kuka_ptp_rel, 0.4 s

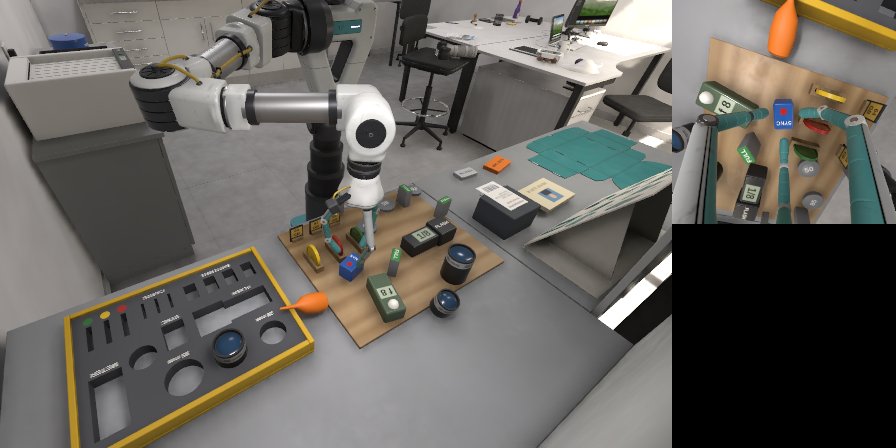R joints 82 55 -81 116 84 -93 -110, 546 -250 78, -1 -1 -100, -98 19 0, 53, tips 0 -33 200, 28 17 200, -28 17 199. Torso joints 317. Base. Camera 955 -567 598, -63 41 -65, 51 86 5

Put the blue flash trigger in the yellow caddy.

PTP_REL {A1 -0.24, A2 0.01, A3 0.00, A4 0.08, A5 -0.20, A6 0.12, A7 0.06}
GRIP(53.6)
